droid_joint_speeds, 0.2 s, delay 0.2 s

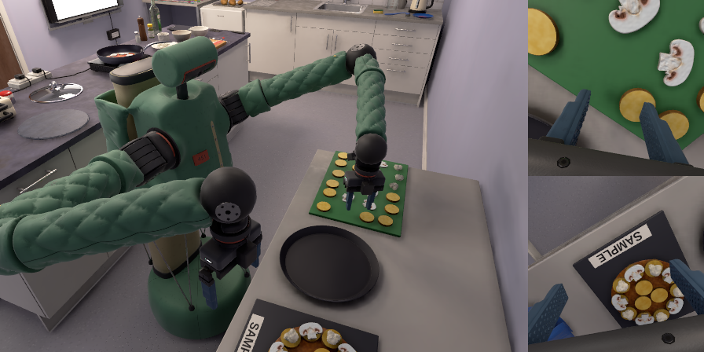R joints 136 71 -113 107 -70 105 -139, 643 -492 223, 0 0 -100, 8 100 0, 110. L joints 118 32 -112 108 111 -77 15, 717 54 56, 0 0 -100, 81 59 0, 54. Torso joints 485. Camera 921 -825 775, -44 69 -58, 84 54 1

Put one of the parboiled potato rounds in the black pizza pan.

[0.00, 0.00, 0.00, 0.00, 0.00, 0.00, 0.00, 0.00, 0.03, -0.04, -0.07, -0.10, 0.01, 0.00, 0.65, 0.51, 0.000]
